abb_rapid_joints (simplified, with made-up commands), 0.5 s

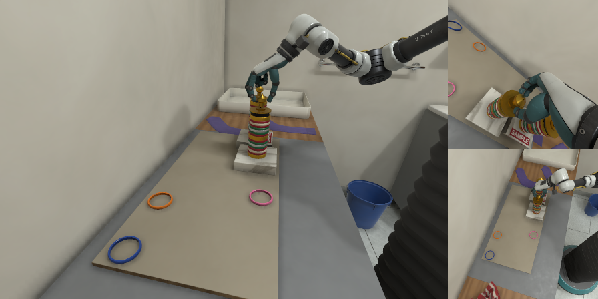R joints 4 54 115 33 -80 39, 452 -453 256, 0 -2 -100, 94 -34 0, 33, tips 16 23 124, 24 71 125, 6 71 124, -9 41 57, -22 42 52. Torso joints 447. Base. Camera 733 240 438, -20 -87 -45, -98 21 2
MoveAbsJ [4.4,53.8,115.0,33.5,-80.2,38.8], v10, fine, tool0;
g_MoveTo 33.3;
Set_thumb [16.5,22.6,124.5];
Set_index [23.6,71.0,125.1];
Set_middle [6.2,70.9,124.5];
Set_ring [-9.1,40.5,56.5];
Set_little [-22.0,42.1,52.0];
Set_torso [446.7];
Set_base [0.0,0.0,0.0];

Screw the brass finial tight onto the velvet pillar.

MoveAbsJ [5.5,67.8,104.4,77.8,-65.0,-14.4], v400, fine, tool0;
g_MoveTo 35.5;
Set_thumb [15.5,21.6,124.5];
Set_index [23.6,72.0,125.1];
Set_middle [6.2,71.9,125.5];
Set_ring [-10.1,40.5,61.5];
Set_little [-20.8,39.6,57.3];
